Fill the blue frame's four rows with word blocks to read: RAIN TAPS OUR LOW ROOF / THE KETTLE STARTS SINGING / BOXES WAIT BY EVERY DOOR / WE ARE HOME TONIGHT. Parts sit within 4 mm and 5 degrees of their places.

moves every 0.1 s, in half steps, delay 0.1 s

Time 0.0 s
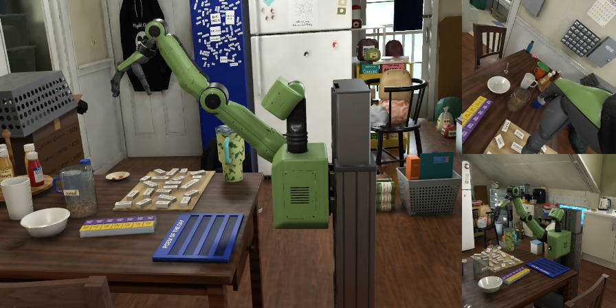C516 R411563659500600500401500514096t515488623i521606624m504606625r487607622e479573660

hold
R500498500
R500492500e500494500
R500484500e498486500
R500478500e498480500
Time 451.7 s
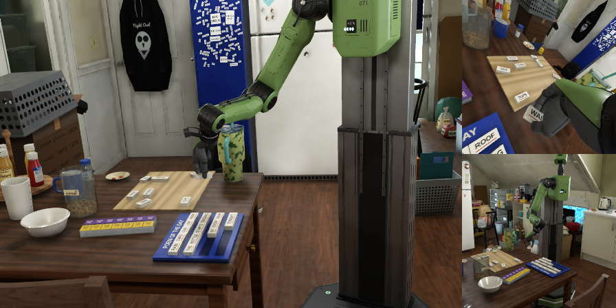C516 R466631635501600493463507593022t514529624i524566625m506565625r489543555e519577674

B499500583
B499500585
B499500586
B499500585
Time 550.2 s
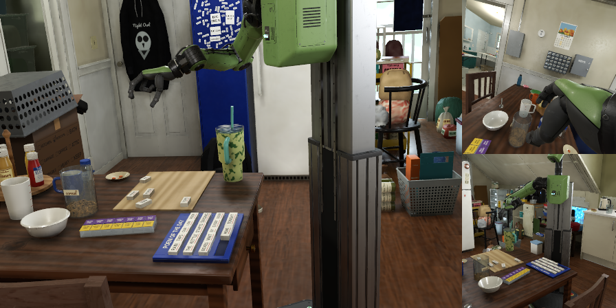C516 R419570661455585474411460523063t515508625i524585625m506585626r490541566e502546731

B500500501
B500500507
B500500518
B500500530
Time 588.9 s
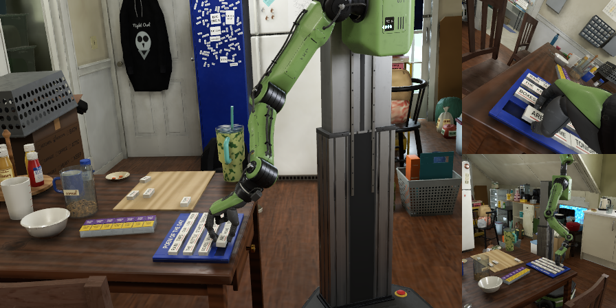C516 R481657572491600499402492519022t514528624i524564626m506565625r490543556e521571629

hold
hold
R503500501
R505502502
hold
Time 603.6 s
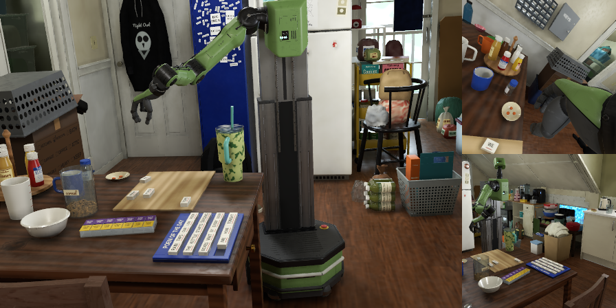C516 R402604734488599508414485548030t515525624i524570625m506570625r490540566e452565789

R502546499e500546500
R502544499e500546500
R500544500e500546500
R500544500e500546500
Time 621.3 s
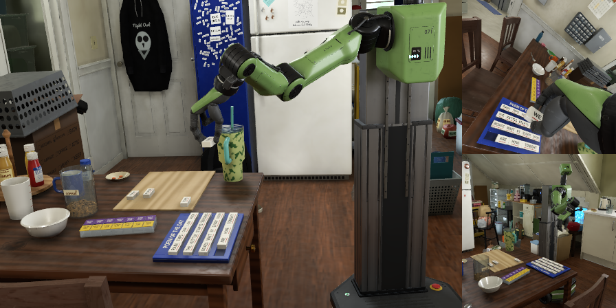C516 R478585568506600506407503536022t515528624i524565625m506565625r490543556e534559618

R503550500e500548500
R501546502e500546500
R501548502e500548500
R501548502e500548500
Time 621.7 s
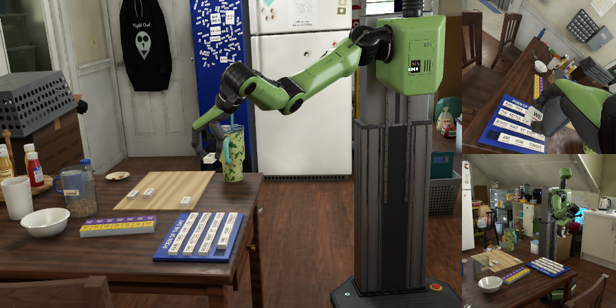C516 R478596568506600506407503536022t515528624i524565625m506565625r490543556e534569618

R500548500e500548500
R500546500e500546500
R501546502e500546500
R501546502e500546500
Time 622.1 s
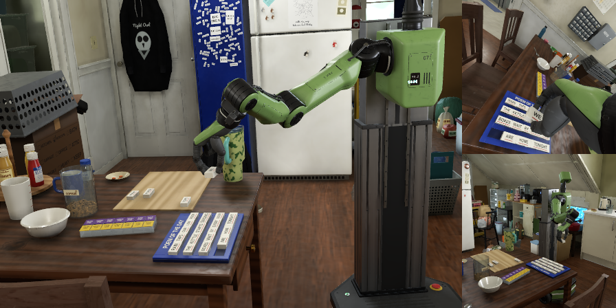C516 R478607568506600506407503536022t515528624i524565625m506565625r490543556e534581618

R501542502e500546500
R500534500e497542500
R500520500e500528500
R500508500
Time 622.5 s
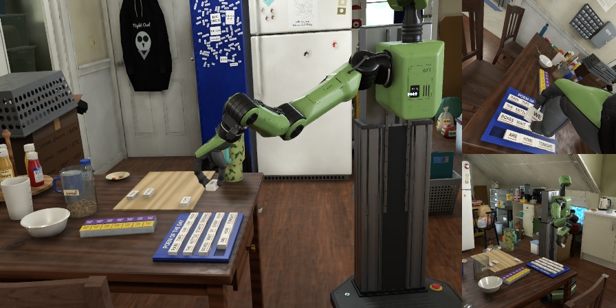C516 R478615568506600506407503536022t515528624i524565625m506565625r490543556e534588618

hold
hold
hold
R502524489499492506500
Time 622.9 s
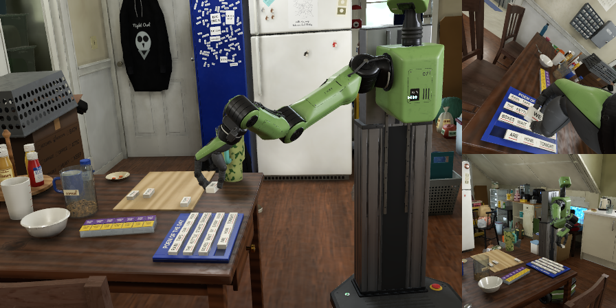C516 R478615568506600505407503536022t515528624i524565625m506565625r490543556e534590618

R501550477500484510500
R503582468499478516500
R504600465496474515500
R506612471497476512500
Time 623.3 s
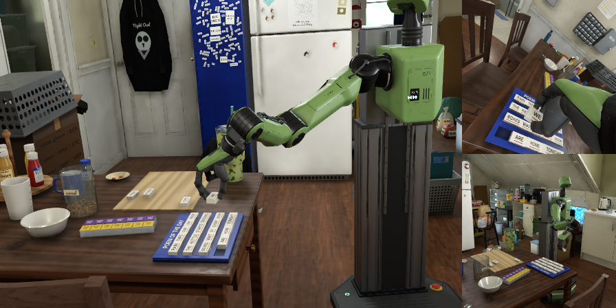C516 R477624564499600505404497527022t515528624i524565625m506565625r490543556e535595619

R507610480496480508500
R507594490496486505500
R506572495497492502500
R503550498497496500500
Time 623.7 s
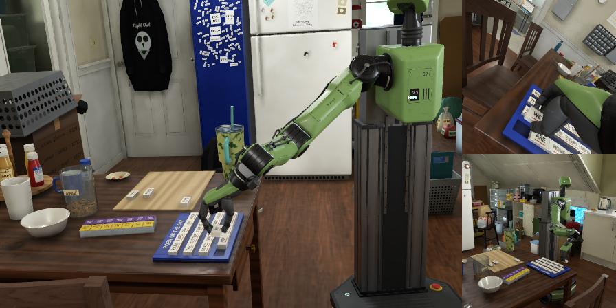C516 R478646560492600503401492513022t515528624i524565625m506565625r490543556e539605623

R503534498497498500500
R502516499
hold
hold
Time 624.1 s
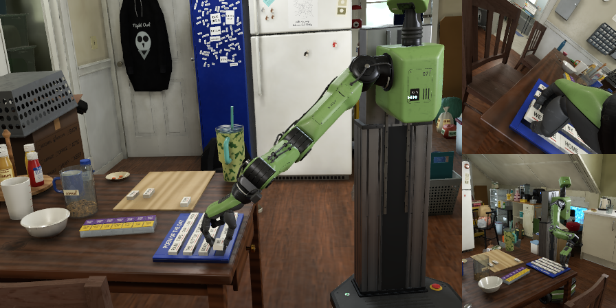C516 R479654560492600501401492511022t515528624i524565625m506565625r490543556e540608624

R500500500
R500498500
R500486500
R500466500501500502500
R500440500504502502500
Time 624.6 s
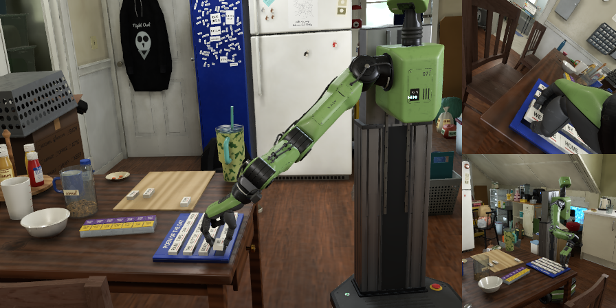C516 R479653560492600501401492511022t515528624i524565625m506565625r490543556e540608624

R500418503504502502500
R500408507504504502500
R502410513504506502500
R503424515506506501500
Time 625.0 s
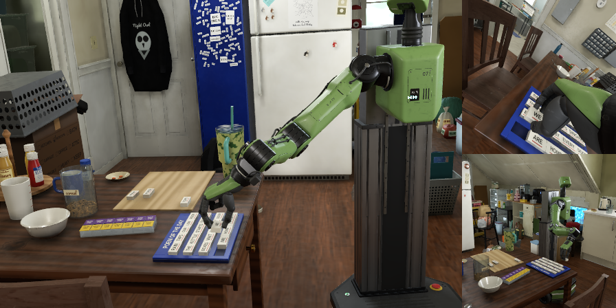C516 R479638560490599503401490513022t515528624i524565625m506565625r490543556e538603624

R502444516
R503470510503502500500
R501488504
Ri499494498
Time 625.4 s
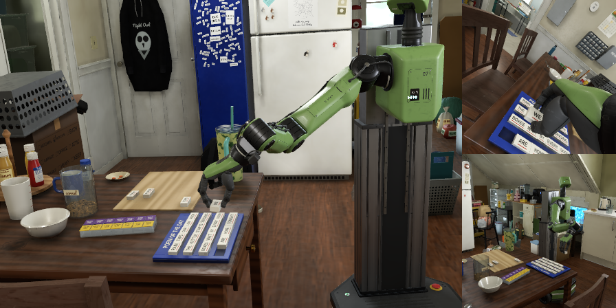C516 R479626563489599506402488515022t515528624i524565625m506565625r490543556e535599624

R500500500
hold
B504500502
B508500505
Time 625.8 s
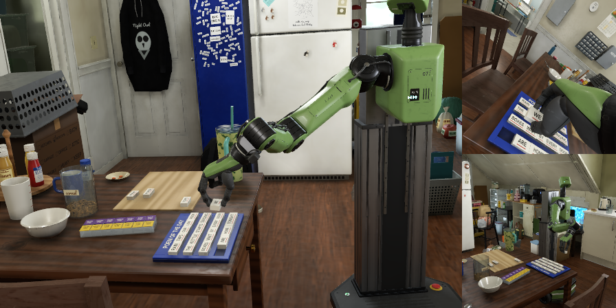C516 R479626563489599506402488516022t515528624i524565625m506564625r490543556e535599624

B509500506
hold
hold
hold
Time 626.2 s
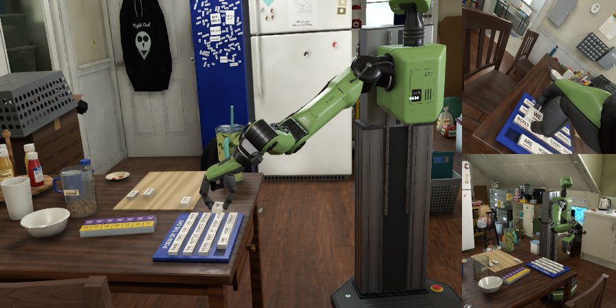C516 R481627558489599507402488514022t515528624i524565625m506564625r490543556e536599620

hold
hold
hold
hold
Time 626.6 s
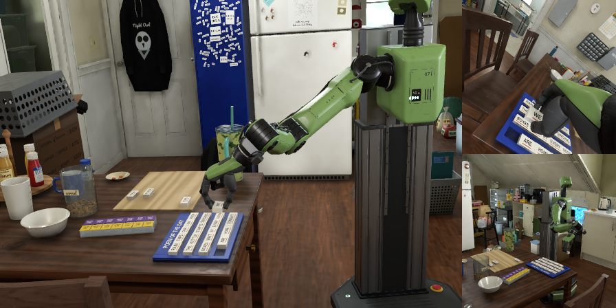C516 R481626558489599506402488514022t515528624i524565625m506564625r490543556e536599620

hold
R497526502
R494556502500500503500
R492586503498498501500
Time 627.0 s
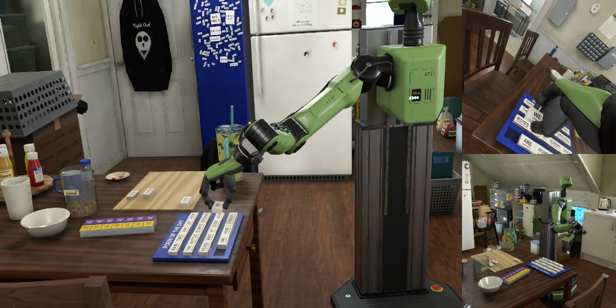C516 R480630559489599506402488515022t515528624i524565625m506564625r490543556e536601621

R492598503497498502500
R496590505496498501500
R498570504497498500500
R500548503
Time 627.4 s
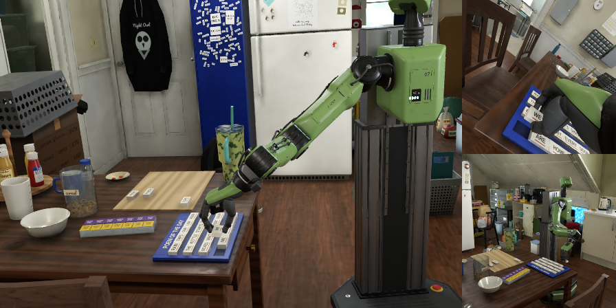C516 R479646560488599504402488514022t515528624i524565625m506564625r490543556e538606623

R501534502499500498500
R501516502
hold
hold
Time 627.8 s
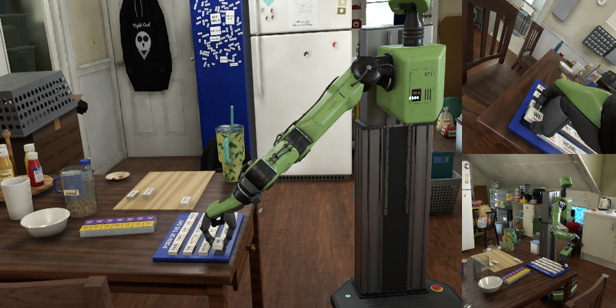C516 R479654560489599503402489513022t515528624i524565625m506564625r490543556e540608624

hold
hold
hold
R500498497
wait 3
R502510499500498500500
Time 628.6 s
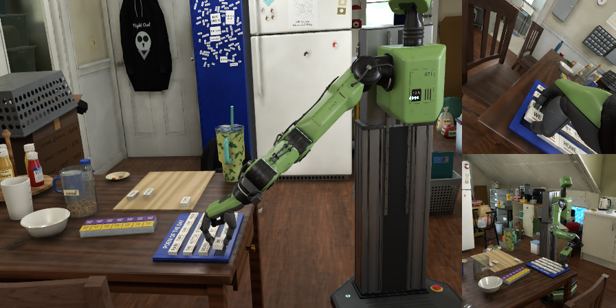C516 R479653560489599503401489513022t515528624i524565625m506564625r490543556e540608623

R500520497499498498500
R500520497
R499512498
R501504502
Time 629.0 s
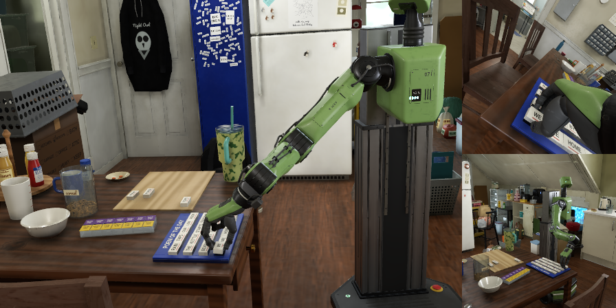C516 R479657559490599503401490512022t515528624i524565625m506564625r490543556e540609623

R502502506
R502500506500500503500
R501500504
R500502503
